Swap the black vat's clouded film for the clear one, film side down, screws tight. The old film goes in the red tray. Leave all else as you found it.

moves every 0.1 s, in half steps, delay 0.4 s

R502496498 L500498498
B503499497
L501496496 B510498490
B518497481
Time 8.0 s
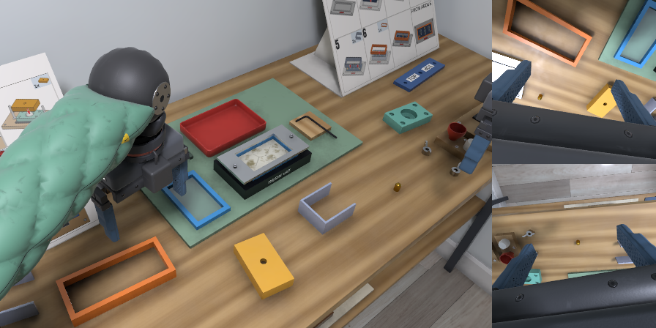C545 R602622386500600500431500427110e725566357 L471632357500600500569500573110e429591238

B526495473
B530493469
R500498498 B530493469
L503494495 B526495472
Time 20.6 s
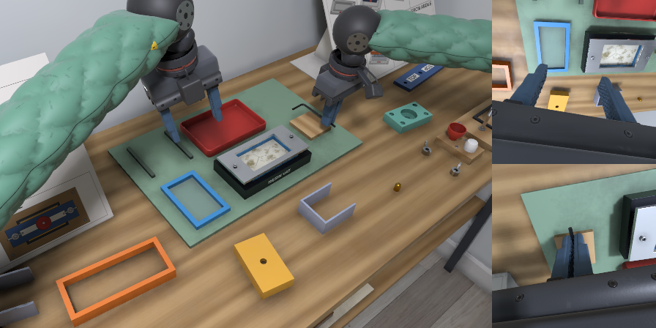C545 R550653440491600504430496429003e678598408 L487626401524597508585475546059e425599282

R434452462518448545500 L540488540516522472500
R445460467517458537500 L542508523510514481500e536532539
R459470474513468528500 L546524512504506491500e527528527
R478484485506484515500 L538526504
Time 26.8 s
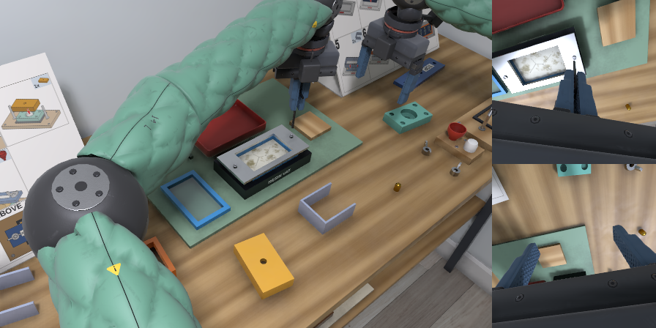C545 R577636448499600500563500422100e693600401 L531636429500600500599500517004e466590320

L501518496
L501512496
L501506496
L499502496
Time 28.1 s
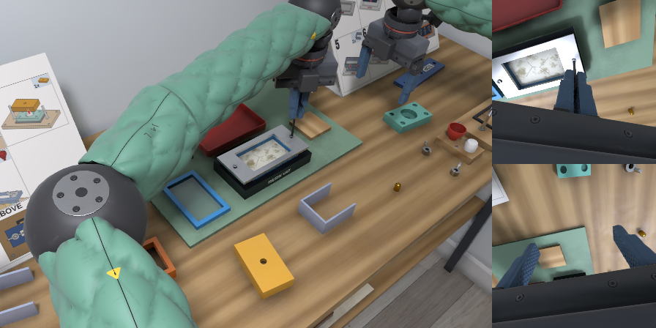C545 R577636448500600500563500422100e693600401 L532641428500600500599500517004e465593320

L500500498500540500500
L500502498500514500500
L501500496
L501500496
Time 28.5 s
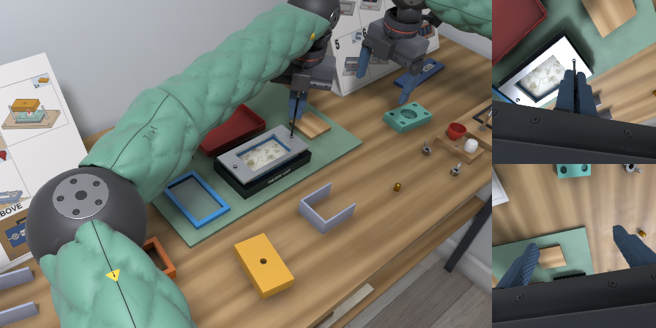C545 R577636448500600500563500422100e693600401 L531641428500600500597500476004e465594320

hold
L500502498
hold
hold
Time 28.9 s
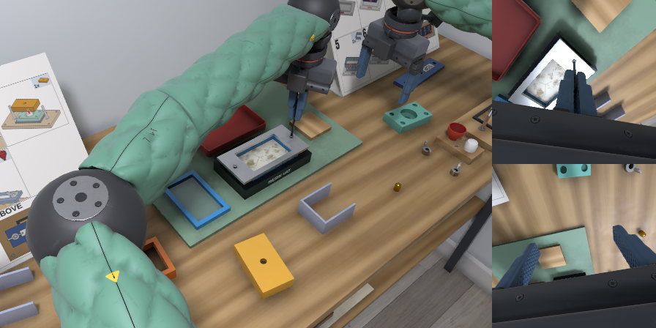C545 R577636448500600500563500422100e693600401 L531642428500600500594500465004e465595320

L501502496500456500500
L501502496500410500500
L501502496500396500500
L501502496500392500500e514496507
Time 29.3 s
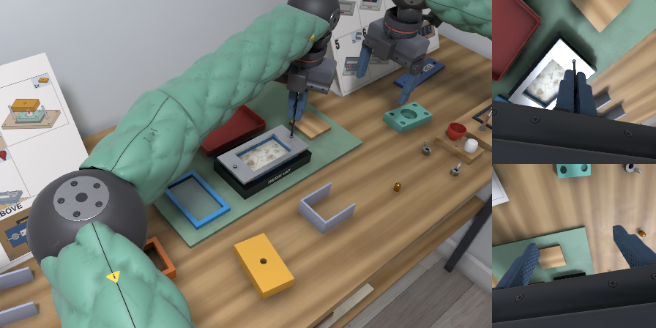C545 R577636447500600500563500422100e693600401 L531642428500600500594500465004e465595320

L502500498500390500500
L502500498500390498500
L502500498500388498500
L501500496500388500500
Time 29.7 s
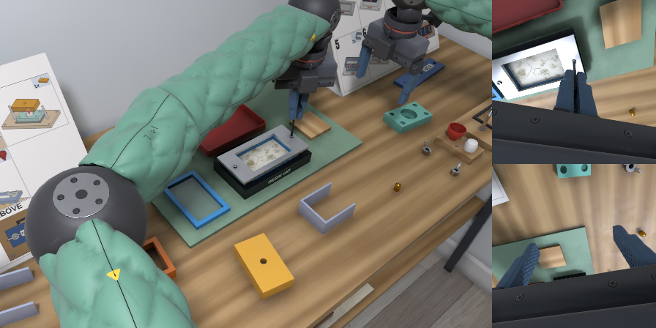C545 R577636448500600500563500422100e693600401 L532642428500600500597500526004e465594320

L502500498500388500500
L502500498500390500500e516492507
L502500498500390500500
L502500498500388500500
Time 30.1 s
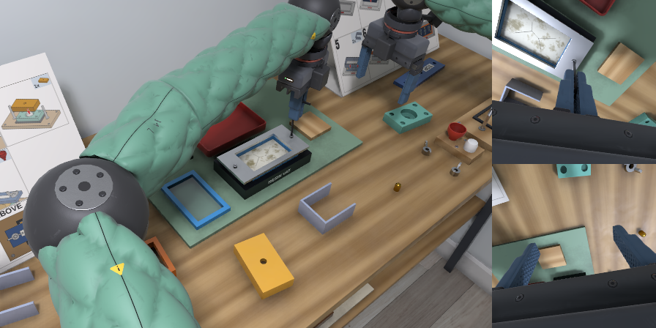C545 R577636448500600500563500422100e693600401 L532641429500600500545500589004e466590320

L502500498500390500500
L500500498500388500500
L500500498500386500500e518488506
L499500496502388500500
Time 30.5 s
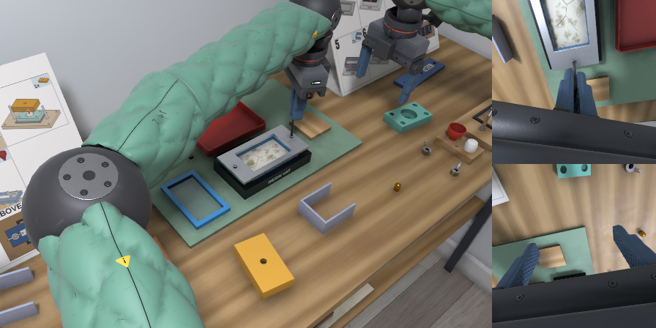C545 R577636447500600500563500422100e693600401 L532641429500600500464500593004e467586319

L499500496500386500500
L500500498500390500500
L502500498500390500500
L501500496500390500500
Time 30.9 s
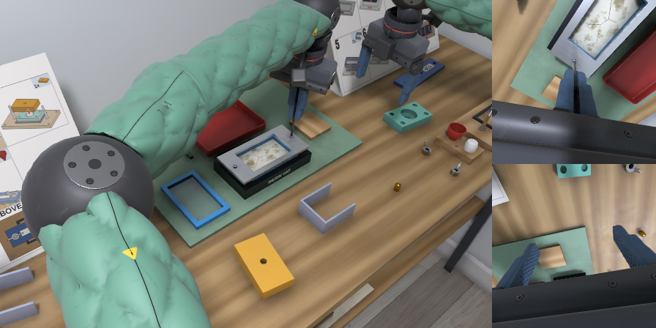C545 R577636448500600500563500422100e693600401 L532641429500600500406500534004e468582319

L501500496500392500500
L501500496500388500500e527482508
L501500496500388500500
L499500496500390500500
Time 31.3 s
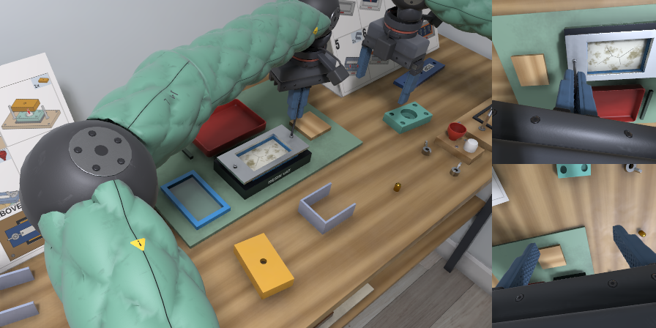C545 R577636447500600500563500422100e693600401 L531641429500600500412500453004e469577318

L499500496500390500500
L499496496500418500500
L500490498500464500500
L500486498500520500500
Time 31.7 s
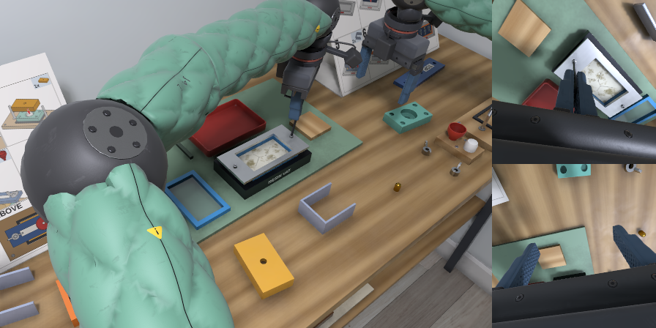C545 R577636447500600500563500422100e693601401 L531641429500600500476500403004e472570317

L500488498500572500500
L499494496500602500500
L500496498500608500500
L502496498502610500500
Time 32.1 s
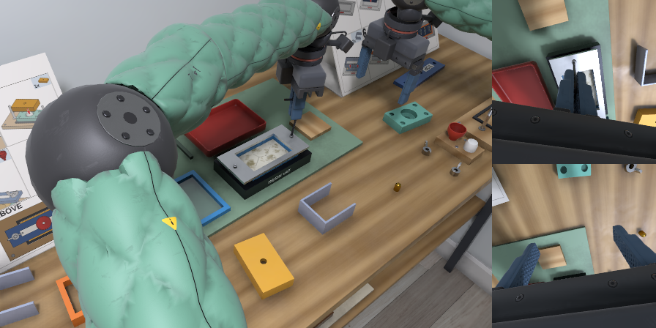C545 R577636448500600500563500422100e693601401 L531641429500600499521499402004e474566316

L502498498502610500500
L500498498500610500500e504536516
L502496498500610500500
L501496496500610500500
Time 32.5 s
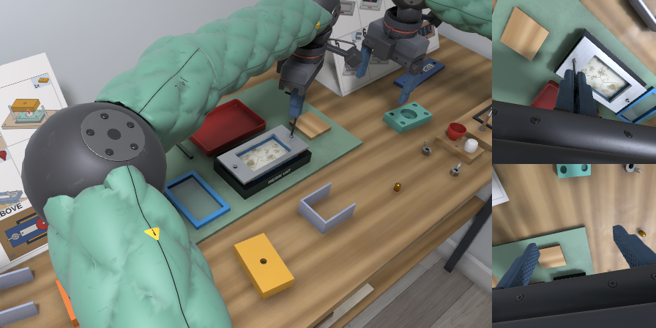C545 R577636448500600500563500422100e693600401 L531640429500600499447499415004e472571317

L501498496500612500500
L502498498500612500500
L502498498500610500500
L501496496500610500500
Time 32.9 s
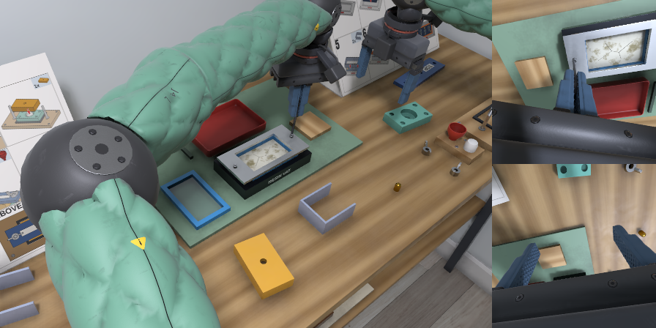C545 R577636448500600500563500422100e693600401 L532640429500600500402500482004e469577318

L501496494500610500500
L499498496500612498500
L499496496500612498500e509526512
L499496496500608500500
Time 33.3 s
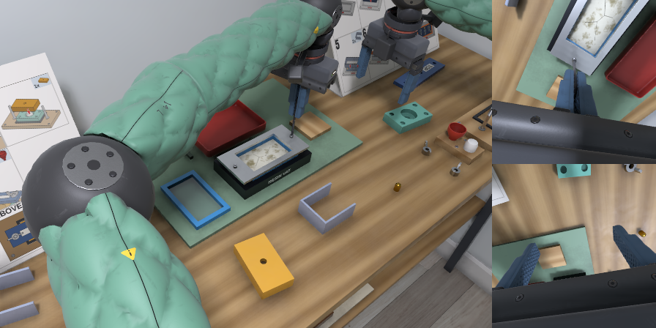C545 R577636448500600500563500422100e693600401 L532640429500600500421500562004e468582319

L501496496502610500500
L499498496500612500500
L497498497500610500500
L499496496500610500500
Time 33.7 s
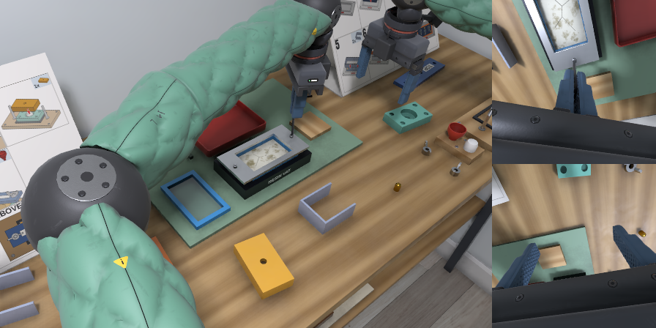C545 R577636448500600500563500422100e693600401 L532640428500600500494500600004e466587319

L499496496500608500500
L500496498500606500500
L500496498500606500500
L499498496500604500500
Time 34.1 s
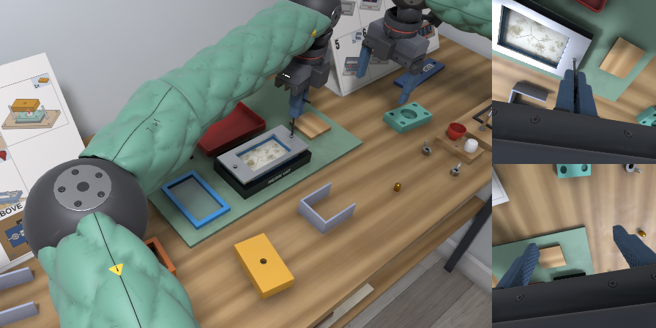C545 R577636448500600500563500422100e693600401 L532640428500600500571500571004e466590320

L499498496500590500500
L500498498500554500500
L500500498
L500502498
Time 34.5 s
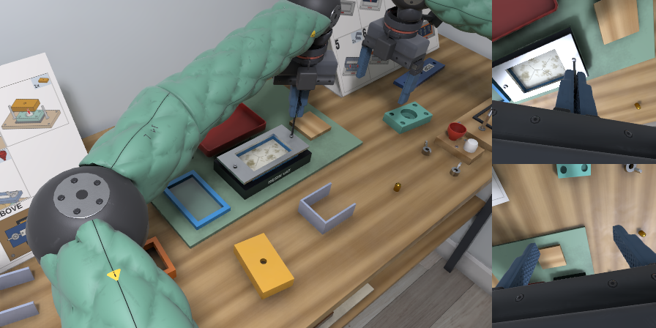C545 R577636448500600500563500422100e693601401 L532640428500600500600500498004e465594320

L499502496
L499502496
L499504496
L499504496500500500500
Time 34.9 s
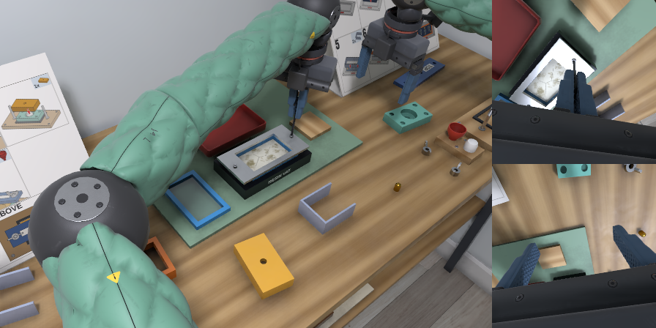C545 R577636448500600500563500422100e693600401 L531641428500600499594500465004e465595320

hold
hold
hold
L501500496500454500500e514496509
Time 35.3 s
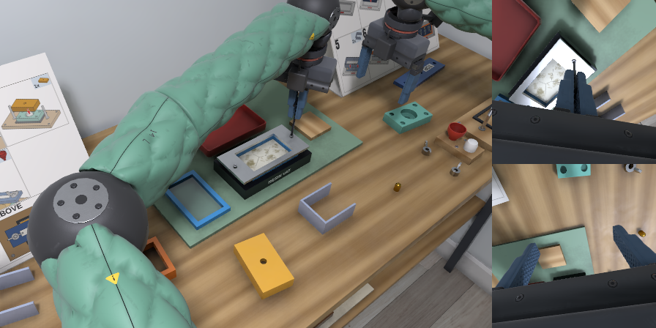C545 R577636447500600500563500422100e693600401 L531641429500600500594500465004e465596320

L501500496500410500500
L501500496498396500500
L501500496498396500500
L501500496500392500500
L501500496500390500500
